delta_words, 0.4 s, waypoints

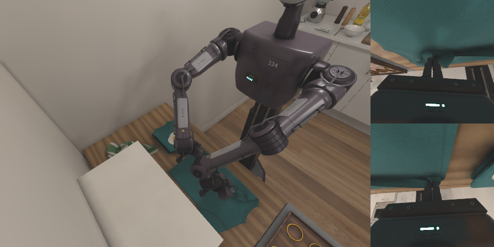R 66 886 565, 47 79 40, -65 0 76, 3. L 206 882 331, 60 79 11, -18 0 98, 4. Base. Camera 1725, -2 75 66, 100 3 0

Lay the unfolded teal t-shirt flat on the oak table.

R left 2 near 2 open 11 L left 1 tipaway 0 open 15 B500500500
